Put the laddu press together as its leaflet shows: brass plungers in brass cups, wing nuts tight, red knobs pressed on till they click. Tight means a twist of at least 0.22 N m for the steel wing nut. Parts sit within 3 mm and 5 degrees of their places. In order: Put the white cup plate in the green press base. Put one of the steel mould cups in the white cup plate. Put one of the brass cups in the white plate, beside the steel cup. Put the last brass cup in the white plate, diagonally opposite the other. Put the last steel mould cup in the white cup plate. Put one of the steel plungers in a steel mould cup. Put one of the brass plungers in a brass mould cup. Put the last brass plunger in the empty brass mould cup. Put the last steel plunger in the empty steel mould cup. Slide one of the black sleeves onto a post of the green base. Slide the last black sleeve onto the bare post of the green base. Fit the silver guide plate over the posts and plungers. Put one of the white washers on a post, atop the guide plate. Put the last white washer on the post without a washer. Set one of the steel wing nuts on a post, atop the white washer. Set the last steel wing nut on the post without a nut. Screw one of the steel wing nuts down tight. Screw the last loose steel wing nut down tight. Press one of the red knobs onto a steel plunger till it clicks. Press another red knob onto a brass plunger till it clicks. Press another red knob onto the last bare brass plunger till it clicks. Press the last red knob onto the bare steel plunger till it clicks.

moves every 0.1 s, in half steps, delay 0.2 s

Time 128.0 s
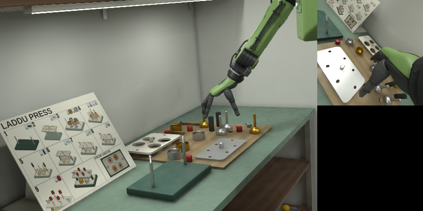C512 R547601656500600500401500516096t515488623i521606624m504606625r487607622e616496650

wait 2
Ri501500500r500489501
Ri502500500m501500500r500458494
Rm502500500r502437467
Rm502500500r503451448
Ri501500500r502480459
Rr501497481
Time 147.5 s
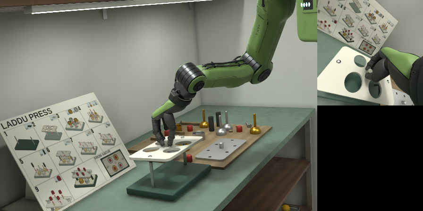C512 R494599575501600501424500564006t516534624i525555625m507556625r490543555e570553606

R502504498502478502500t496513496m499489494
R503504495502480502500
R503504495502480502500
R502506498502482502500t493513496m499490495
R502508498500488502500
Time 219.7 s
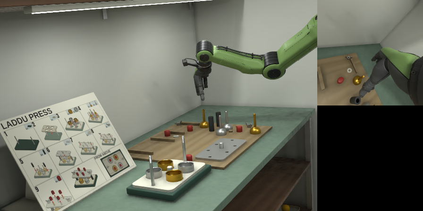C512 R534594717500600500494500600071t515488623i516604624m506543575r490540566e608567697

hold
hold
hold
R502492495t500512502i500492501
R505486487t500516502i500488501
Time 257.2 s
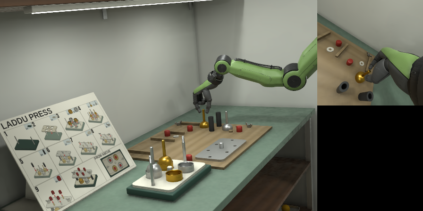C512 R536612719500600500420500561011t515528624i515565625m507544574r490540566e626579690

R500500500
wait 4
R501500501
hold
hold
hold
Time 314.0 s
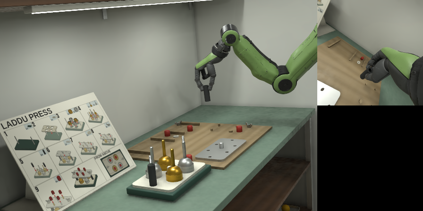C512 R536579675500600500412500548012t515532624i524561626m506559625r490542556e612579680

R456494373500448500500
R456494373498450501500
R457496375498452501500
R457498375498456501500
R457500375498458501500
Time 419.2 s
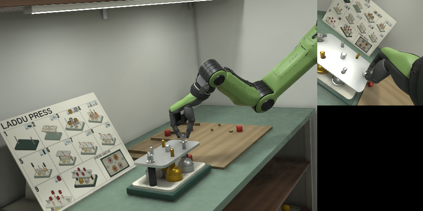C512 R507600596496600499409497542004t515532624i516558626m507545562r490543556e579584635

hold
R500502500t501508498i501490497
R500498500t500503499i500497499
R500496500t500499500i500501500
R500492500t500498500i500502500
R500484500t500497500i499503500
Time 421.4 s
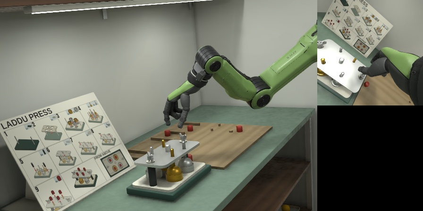C512 R507590596500600500410500543018t555548617i516605622m504558612r490541589e575580631

Rt490516487i503505495m501511492r500525486
Rt495501501i498491509m500492506r500505496
Rt496487510i491460526m499454521r501480512
Rt489472513i491428526m500412501r504430511
Rt478460508i495424512m502411463r506407476
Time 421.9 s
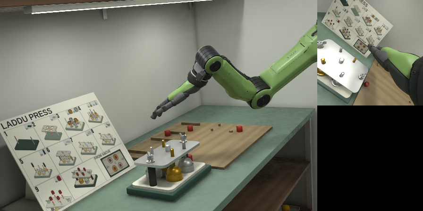C512 R507590596500600500410500543025t559602575i525638602m504646609r483638604e575580631

Rt468456495i500452500m503448454r505432450
Rt476469494i501479496r503475459
Rt487483497i500495499
Rt496496498i500497499m500499494r500500494
R500498500t498498498i501496499r500500495
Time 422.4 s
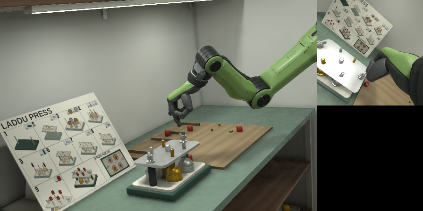C512 R507590596500600500410500543000t526550583i517552626m506544580r490540573e575580631

R500494500i500497499
R500492500
R502498498
R505506497500498500500
R503510496
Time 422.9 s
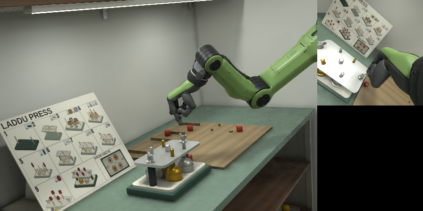C512 R507590596500600500410500543000t521544581i517548625m506543575r490540566e575579631

R500510498
R500508498
hold
hold
hold
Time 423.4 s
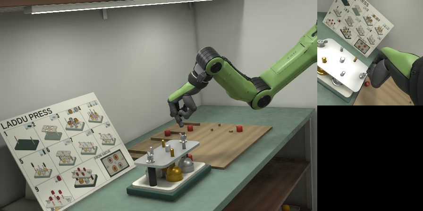C512 R508592596500600500409500542000t521544581i517548624m506543575r490540566e576580631

hold
R492512486500490500500
R484528475500484500500
R482538487
R484538509500502500500
R493528529500514500500
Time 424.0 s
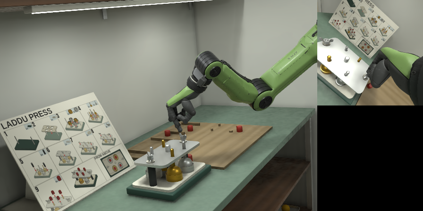C512 R506595593500600500407500536000t521544581i517548624m506543575r490540566e576581629

R503514537500520500500
R515504531500520502500
R525500521500516500500
R533500510i500498500
R535500498i500498500
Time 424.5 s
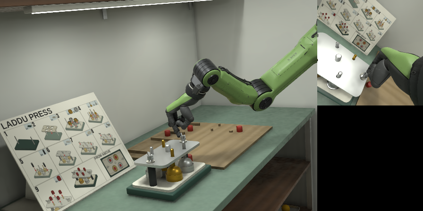C512 R506601599500600500412500548000t521544581i517549625m506543575r490540566e577582633

R531500485500494500500i500497499
R523500474500486500500i501497499
R512500466500480500500i501497499
R498500465500480500500
R486498467500482500500i500496499
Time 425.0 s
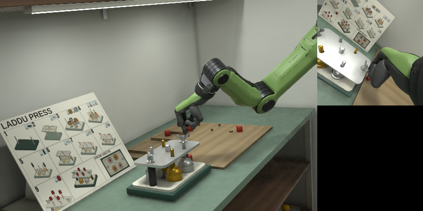C512 R513601597500600500410500544000t521544581i517551625m506543575r490540566e580585635

R474500473500486500500i501494498
R468500486
R465502500
R468500517500506500500i499504501
R475500526500512500500i499505502
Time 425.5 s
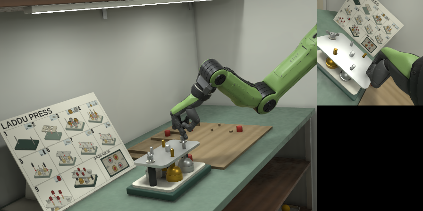C512 R508601591501600500406500533000t521544580i518542622m506543575r490540566e579585630

R488500532500516500500i498507503
R502502535500518502500
R514502533500518502500i499505502
R526500527500516500500i499504501
R534500514500512498500i499503501
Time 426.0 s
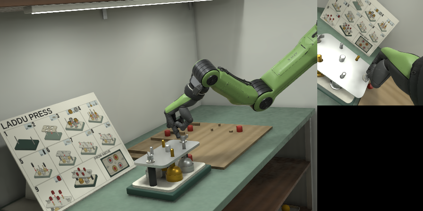C512 R504601597500600500410500544000t521544580i517546624m506543575r490540566e577582632

R536500501500504498500
R533500488500494500500i499502500
R525500476500488500500i500498499
R514500470500482498500i500497499
R503500464500480498500i500496499
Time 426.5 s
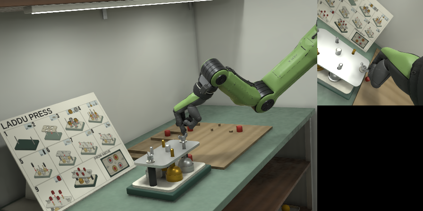C512 R512601599500600500412500548000t521544580i516554626m506543574r490540566e579585636

R488500465500480500500i500497499
R477500471500484502500i500497499
R468500484i500498499
R464500497i500499499
R468502510500504500500i500499500
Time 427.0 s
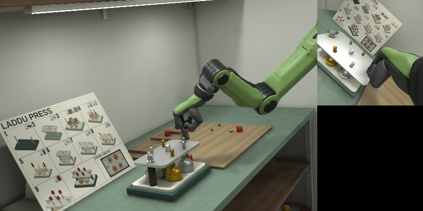C512 R510601591500600500406500534000t521544580i518546624m506543574r490540566e580586631

R473502524500510500500i499502501
R486500532500516500500i499504502
R498500534500518500500i499505502
R512500533500518500500i499506502
R523502529500518500500i499506502
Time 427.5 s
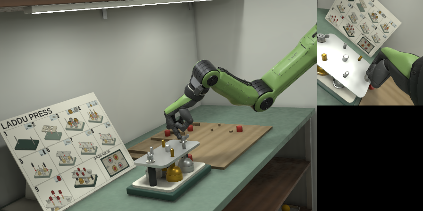C512 R504601595500600500409500541000t521544580i518543623m506543574r490540566e577582631

R533502518500512500500i499505501
R538500505i499505501
R534500490500496498500
R526500478500490498500
R518500471500484500500i500501500
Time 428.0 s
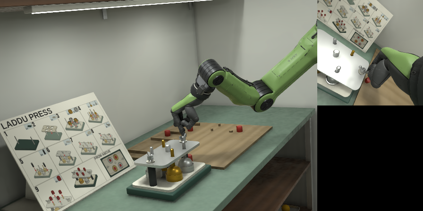C512 R509601600500600500413500550000t521544580i517549625m506543575r490540566e579584636

R506500465500480500500
R492500466500480500500
R479500470500484500500i499501500
R471502480500490500500
R465500494i499503501
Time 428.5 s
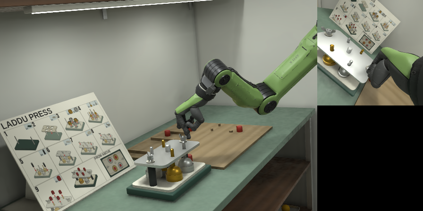C512 R512601593500600500407500536000t521544580i517547624m506543574r490540566e581586633

R466500508500502500500i499504501
R472500521500508500500
R484502532500514500500
R493500535500518502500
R508500534500518500500i498508502
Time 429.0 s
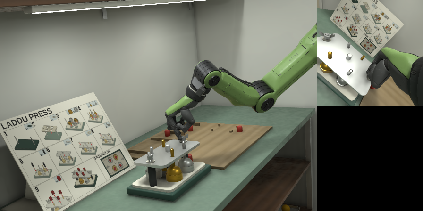C512 R504601593501600500407501537000t521543580i518544623m506543574r490540566e578583630

R521500530500518500500i499506502
R531500520500514500500i499506502
R535500508i499505501
R534500494500498498500
R530500481500492498500i499500500
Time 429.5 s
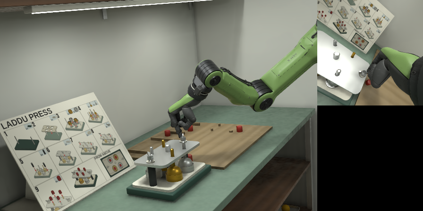C512 R508601600500600500413500550000t521544580i517552626m506543575r490540566e578583635

R520502471500484500500i500499500
R510500465500480500500
R496500465500480500500
R482500466500482500500
R470500476500488500500i500497499
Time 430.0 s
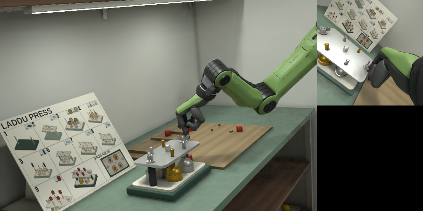C512 R513602595500600500408500540000t521544580i516554626m506543574r490540566e581586634

R466500488i500496499
R465500504500500500500i500498499
R470500517500506500500
R480500529500514502500
R492500535500518502500i499504502
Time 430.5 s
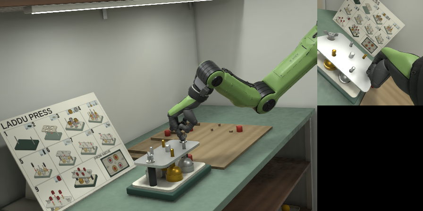C512 R506602592501600500406501534000t521544580i518544623m506543574r490540566e579584630

R506502534500518500500
R515502529500516500500i499504501
R515502519500510500500
hold
Ri499505501
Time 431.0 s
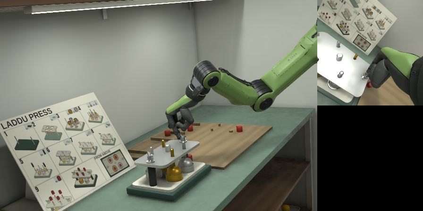C512 R505602599500600500412500547000t521544580i517548624m506543574r490540566e578583633

Ri500499500
R506500501500500498500
R511500504500502498500
R519502506500506498500i501495498
R524502504i501494498
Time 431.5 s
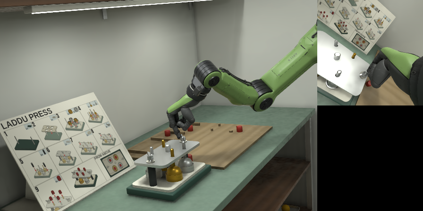C512 R506602600500600500412500548000t521544580i517551625m506543574r490540566e578583634

R524500500i501493497
R523500498i501492497
R523502496i502489496
R519500495500498498500i502487495
Ri502485494
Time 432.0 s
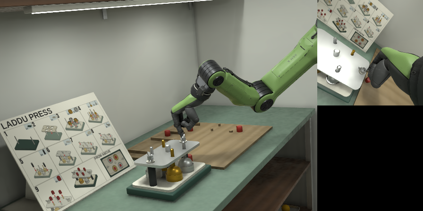C512 R509602600500600500414500550000t521544580i516554626m506543574r490540566e579584636

Ri502483494
Ri503481493
R511500494i504480492
R512500490500498500500i504480492
R511498484500494502500
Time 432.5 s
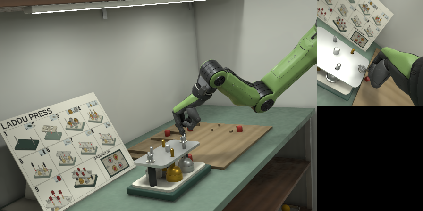C512 R511602601501600501413500550000t521544580i516553626m506543574r490540566e579585636

R507500483500494500500i500498499
R504502489500496500500i498508504
R502500498i498510505
Ri499508504
hold
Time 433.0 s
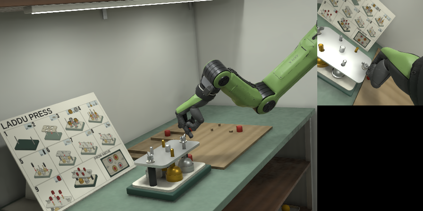C512 R513602598500600500412500547000t521544580i518542622m506543574r490540566e580586635

Ri500501500
R500496498
R500480500
R496466499i499502501
R473472505500502500500
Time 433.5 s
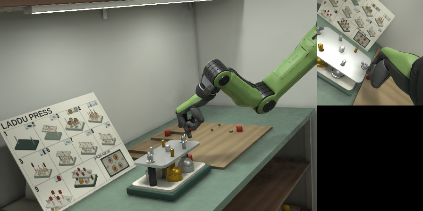C512 R513601598501600500412500547000t521544580i518545624m506543574r490540566e580586635

R453492512
R463516512500504500500
R490530508
R513528504500502500500
R524514502500502500500
